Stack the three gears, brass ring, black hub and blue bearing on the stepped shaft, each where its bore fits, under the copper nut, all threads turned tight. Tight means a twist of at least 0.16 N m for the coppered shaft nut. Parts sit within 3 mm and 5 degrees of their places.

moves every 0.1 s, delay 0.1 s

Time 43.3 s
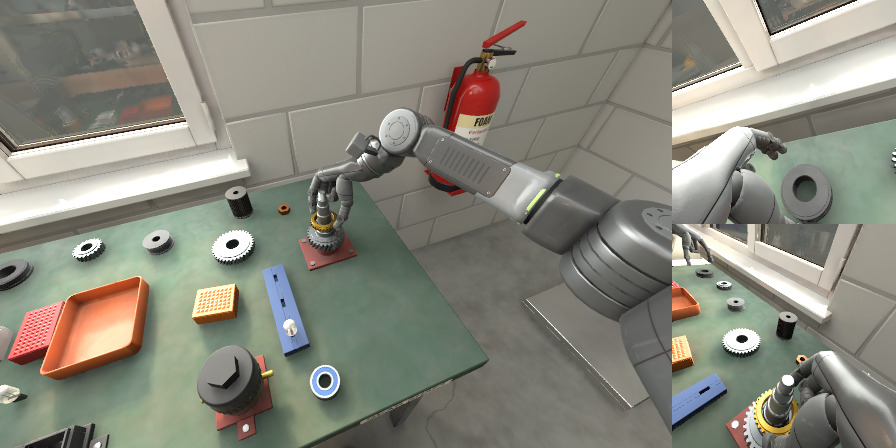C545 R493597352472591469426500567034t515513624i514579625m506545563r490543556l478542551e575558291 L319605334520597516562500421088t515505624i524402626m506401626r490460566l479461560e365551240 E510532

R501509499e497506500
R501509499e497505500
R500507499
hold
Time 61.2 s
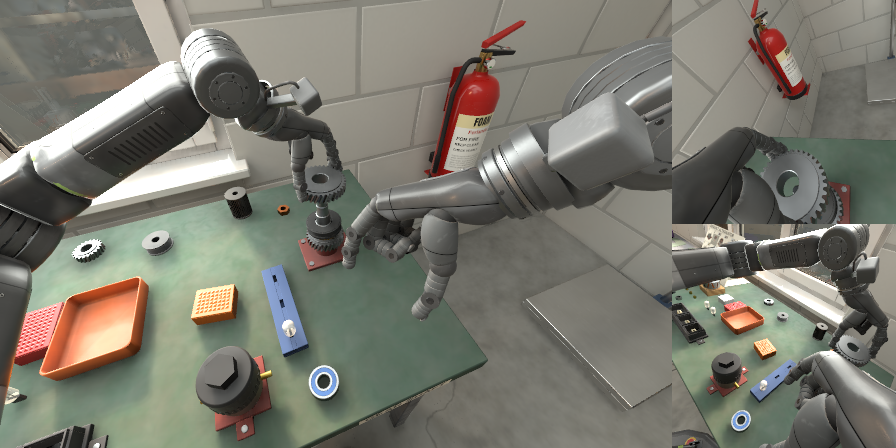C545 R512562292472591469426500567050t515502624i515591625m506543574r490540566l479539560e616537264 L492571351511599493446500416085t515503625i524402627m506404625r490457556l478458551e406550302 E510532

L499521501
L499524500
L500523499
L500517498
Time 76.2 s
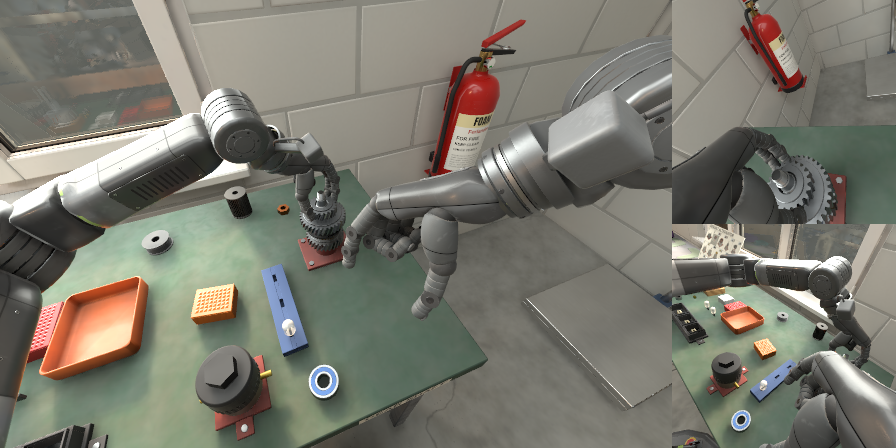C545 R512562292472591469426500567050t515502624i515591625m506543574r490540566l479539560e616537265 L491586352511599492446500416050t516486624i524421625m506422625r490457556l478459551e404558301 E510532

hold
L500501499t502470493i498516497m500515496
Lt500489499i499505500m500505499
Lt500501500i500499500m500499500
L500500499500501500500t500501500i500499500m500499500
Lt500501500i500498500m500498500
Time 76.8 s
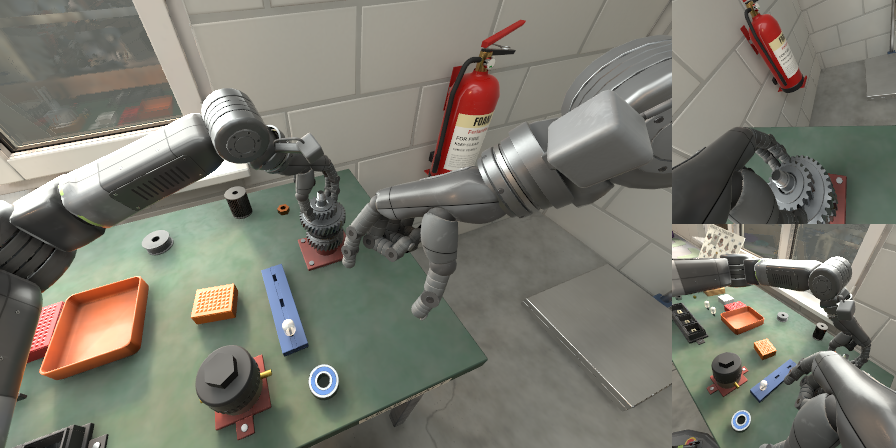C545 R512562292472591469426500567050t515502624i515591625m506543574r490540566l479539560e616537265 L491587352511599492446500416054t516489625i524419625m506420625r490457556l478459551e404558301 E510532

L500500499t500501500i500498500m500498500
Lt500505500i500494500m500494500r500501501l500501501
Lt500511499i500490500m500490500r500500503l501502503
Li500490500m500490500r500501504l500502505
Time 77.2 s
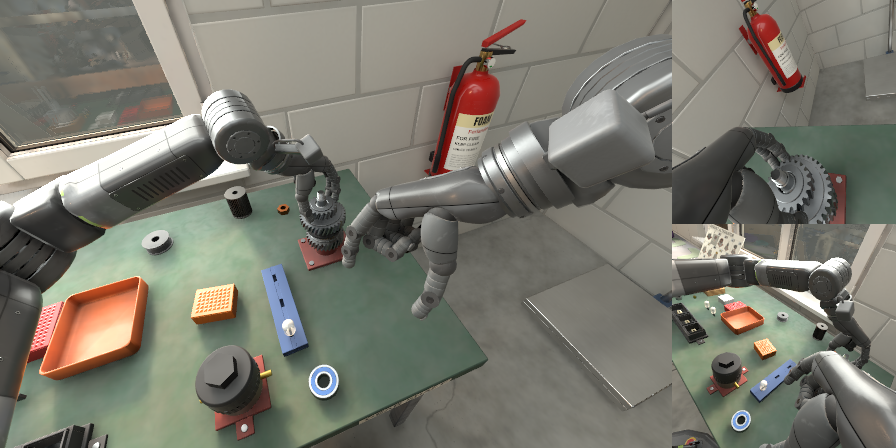C545 R512562292472591469426500567050t515502624i515591625m506543574r490540566l479539560e616537265 L491587352511599492446500416064t516493624i524413626m506414625r490457557l478460552e404558301 E510532

Lt499505500i500495500m500494500r500503505
Li500499500r500502506
Rm500500501 Lr500500504l501500502
Rt500497501i502504501m499501512 Lt500499500r500499503
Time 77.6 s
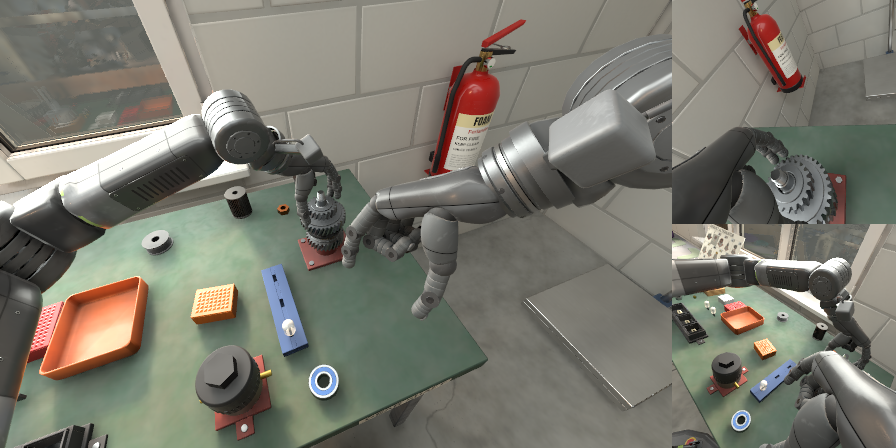C545 R512562292472591469426500567050t515502624i515591625m506543574r490540566l479539560e616537265 L491587352511599492446500416075t515499624i524408626m506409625r490459564l478461556e404558301 E510532

Rt500491500i505508500m499511532 Lr500500502l501500502
Rt500488499i506509500m499539547 Ll500500502
Rt500489498i506510498m501559538
Ri504507499m501546519 Lm501500500l500500502
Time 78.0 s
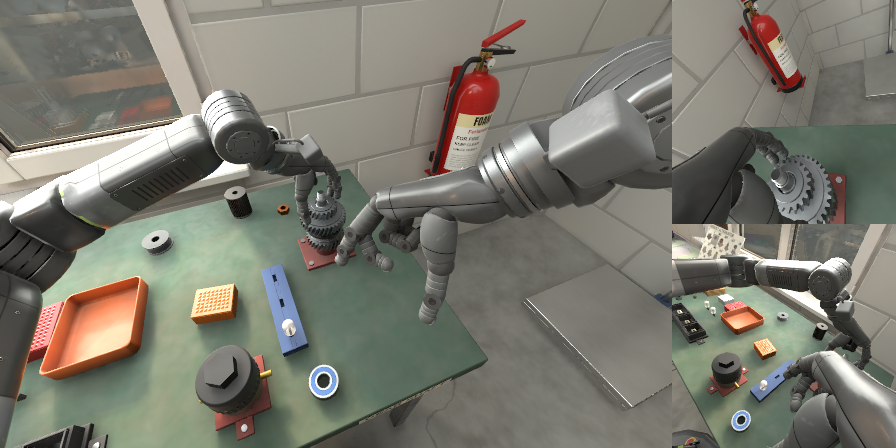C545 R512562292472591469426500567091t515490623i522603625m506588625r490540566l479539560e616537265 L491587352511599492446500416074t515498624i524408626m506409625r490459566l479461559e404558301 E510532

Rm501530503 Ll500500501
hold
hold
hold
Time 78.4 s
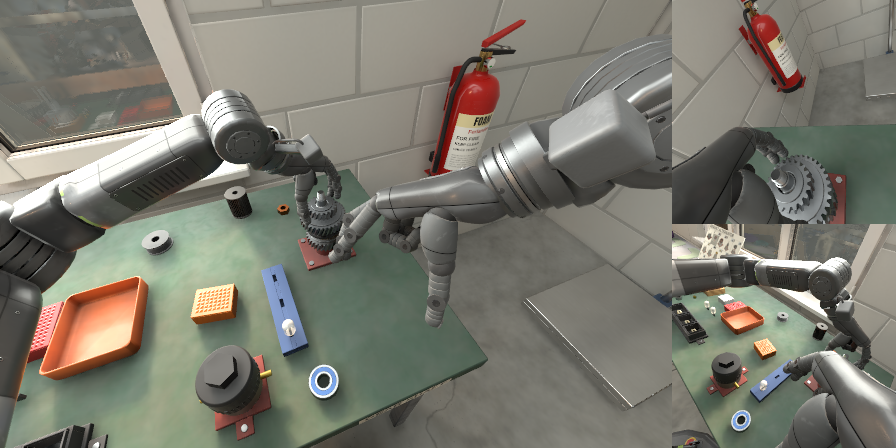C545 R512562292472591469426500567096t515488623i524606624m506606625r490540566l479539560e616537265 L491587352511599492446500416074t515498624i524408626m507409625r490459566l478461560e404558301 E510532

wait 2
R495506497503495499500t500511502i500495501m500495500 L498490500
R490515495505488497500t500517502i500489501m500489500 L494481501500499500500
R483526492508480494500t500516501i500486501m500488500e484507519 L484473504
R478533490511475493500t500511500i500488500m500488500 L472471507
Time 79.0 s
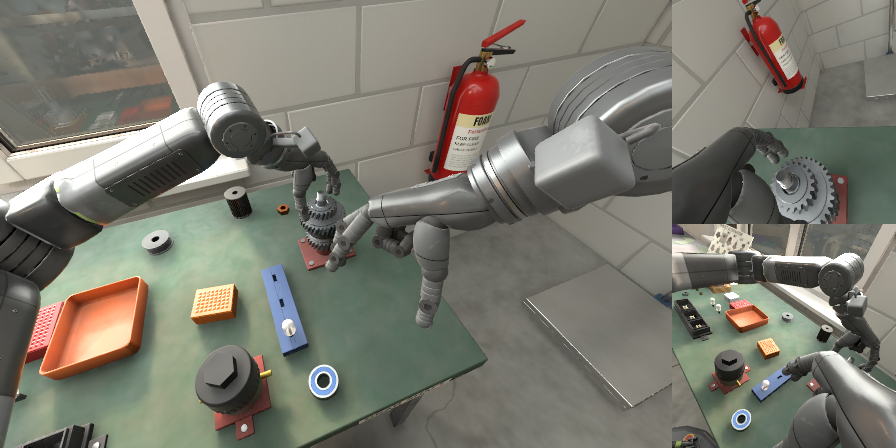C545 R509566291478593470419499559083t515500625i523597626m506599625r490540566l479539560e612538269 L490582352511599492446500416074t515498624i524408626m507409625r490459566l478461560e403555300 E510532

R474538487514471494500t500503500i500496500m500490500 L462471510
R473542486515469495500t500502500i500496500m500495500 L456474511
R474542486515469496500t500503500i501500500m500501500 L454476512
R476544487515471498500t500508500i500497500m500499500r500500499l500500499e472520520 L453477512
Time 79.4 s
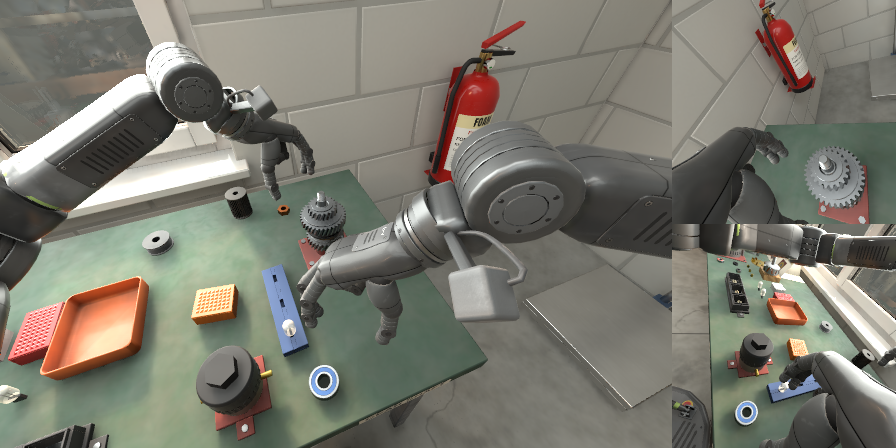C545 R499585286497599485401500516067t515507625i524589626m506589625r490540566l479539560e601546280 L472571358512599492446500416074t515498624i524408626m507409625r490459566l478461560e396552295 E510532

R481544489513476500500t500501500i500499500m500498500r500500501l501500500e479521514 L456478511501500500500
R487543491510481500500t500503500i500497500m500496500r500501500 L461479510
R493536494506489501500t500496500m500498500r500500501 L470483507
R497526497503495501500i500499500 L480488505
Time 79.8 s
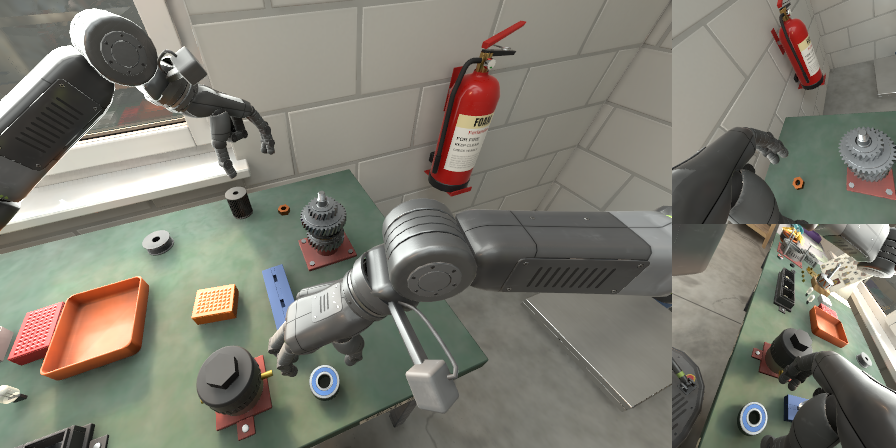C545 R493601283500600499401500489061t515510625i524587626m506586625r490540566l479539560e594554284 L457563362512599493446501416074t515498624i524408626m507409625r490459566l478461560e392550292 E510532

R500513498 L490493502
R501504499500500500500
R501499499
hold
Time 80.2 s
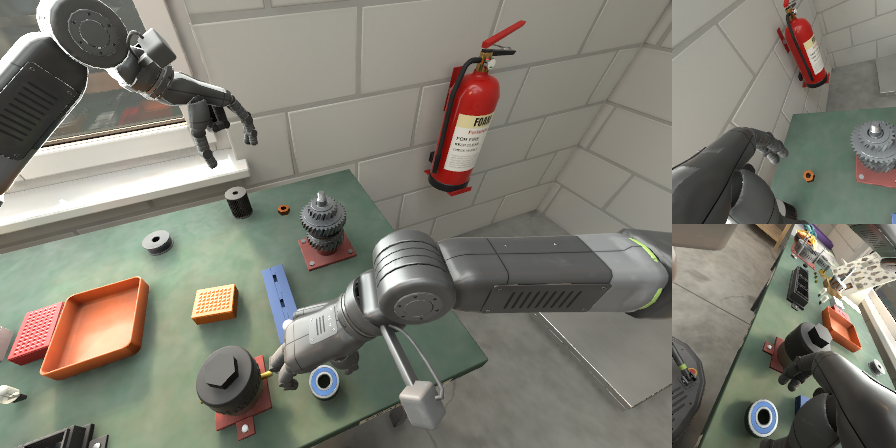C545 R492606283500600500401500487064t515507625i524586626m506586625r490540566l479539560e594557284 L453561363512599493446501416074t515498624i524408626m507409625r490459566l478461560e391550291 E510532

hold
hold
hold
L502499499e500497500
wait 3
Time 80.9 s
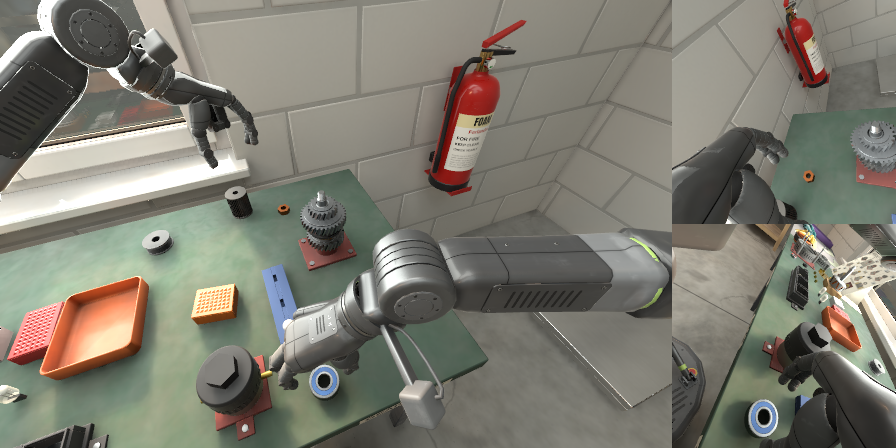C545 R492606283500600500401500487064t515507625i524586626m506586625r490540566l479539560e594557284 L453562363512599493446500416074t515498624i524408626m507409625r490459566l478461560e391549291 E510532

R502506499t500502500i500498500m500498500
R503513500t500503500i500499500r500500499
R503517500t501510500i500496500m500495500r500500498l500501498
R502518499t500501500i500499500m500499500r499500500l500501500
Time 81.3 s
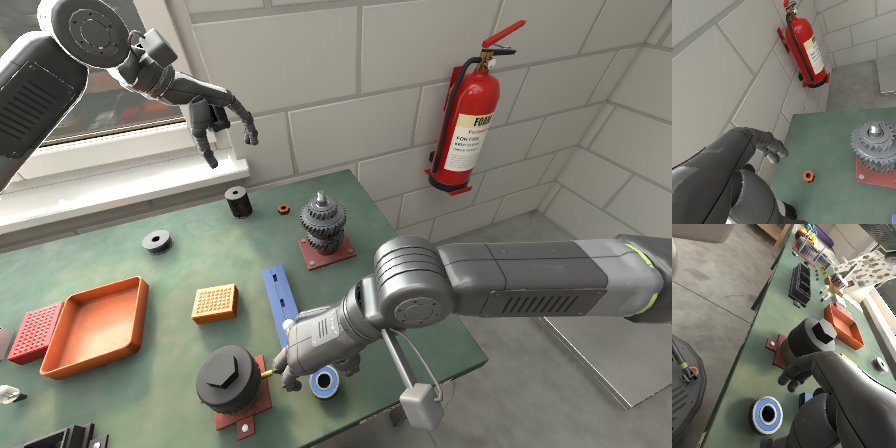C545 R493611283500600500401500487056t515513625i524584626m506583625r490540565l479539559e594559284 L453562363512599493446501416074t515498624i524408626m507409625r490459566l478461560e391549291 E510532

R501516499t500507499i500495499m500496499r500500499l500500499
R500512499t500496500i500501500m500501500r500500501l500500501
R500506499t500497500i500501500
Rl500500501e500497500
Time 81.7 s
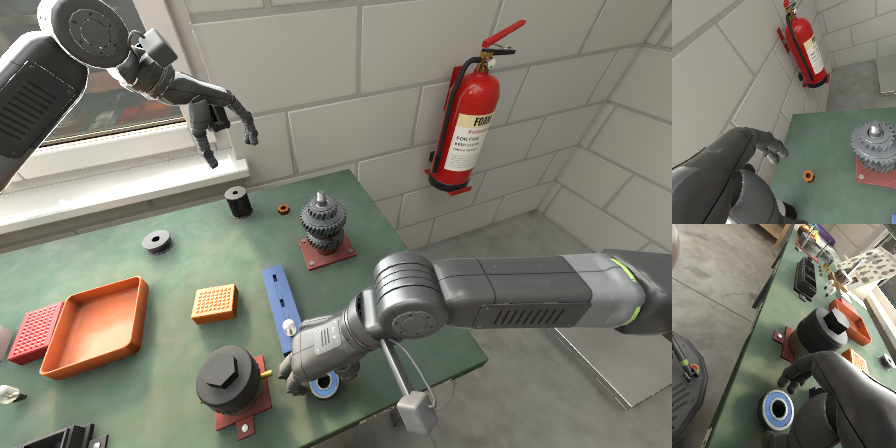C545 R493616283500600500401500487057t515511625i524583625m506583625r490540566l479539559e594563283 L453562363512599493446501416074t515498624i524408626m507409625r490459566l478461560e391549291 E510532

hold
hold
hold
Rt500505500i500495500m500495500
R501499499500499499500
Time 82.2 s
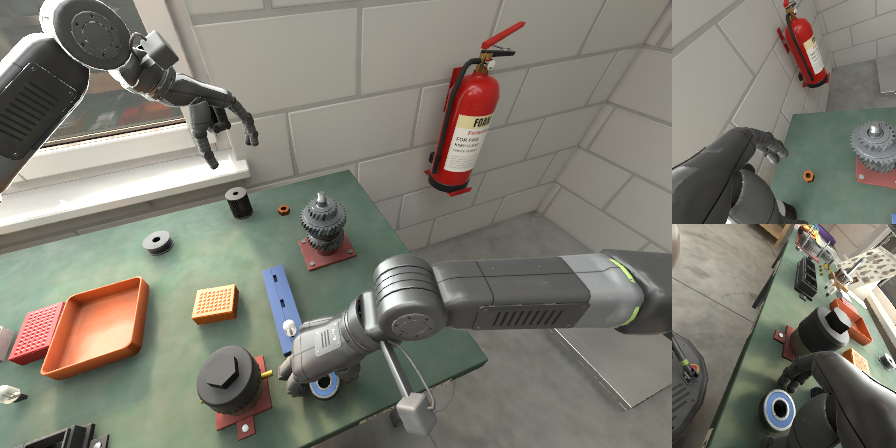C545 R493616283499600500401499487058t515510625i524584625m506583625r490540566l479539560e594562284 L453562363512599493446500416074t515498624i524408626m507409625r490459566l478461560e391549291 E510532

Rt500505500i500495500m500495500 L501498498
Rt500504500i500495500m500495500
Rt500504500i500495500m500495500
Rt500504500i500495500m500495500
